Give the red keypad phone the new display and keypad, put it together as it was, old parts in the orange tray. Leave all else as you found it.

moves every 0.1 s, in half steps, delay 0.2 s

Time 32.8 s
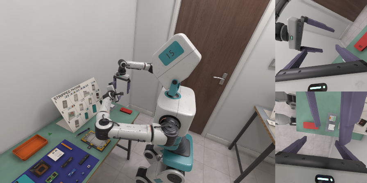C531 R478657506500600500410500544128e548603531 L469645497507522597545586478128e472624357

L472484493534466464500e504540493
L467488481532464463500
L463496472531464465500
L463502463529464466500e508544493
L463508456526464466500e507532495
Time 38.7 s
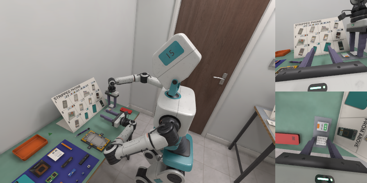C531 R456699501500600500411499545053e529623517 L447679451410500544544500590059e484662352

hold
R500500500500500500497
hold
R500500500500500500497
hold
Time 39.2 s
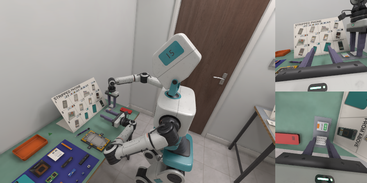C531 R456699501500600500411499545047e529623517 L447679451410500544544500590059e484662352

R500500500500500500497
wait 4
R498486495
R498474492500504500500
R496480491500524500500
R496492491500548500500
R495498493500564500500
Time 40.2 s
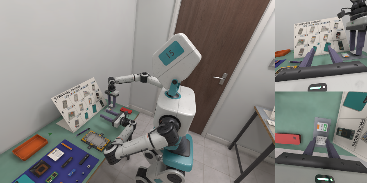C531 R456696500499600500413499548044e529621516 L447679451410500544544500590059e484662352

R497498494500574500500
R498498492500576500500e495490493
R496498491500578500500
R495498488500578500500
R495500488499578502500
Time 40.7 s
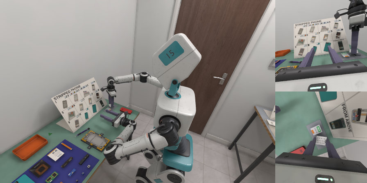C531 R455695497500600500460500592044e527620514 L447679451410500544544500590059e484663352

R494500490499578502500
R494500490500578500500
R494500487500578500500
R494500485500578500500
R495500488500578500500
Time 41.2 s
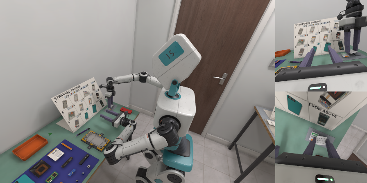C531 R453695494500600500534500594044e526619512 L447679451410500544544500590059e484663352

R494500490500578500500
R494500490500578500500
R495500488500578500500
R496500491500578500500
R496500491500578500500
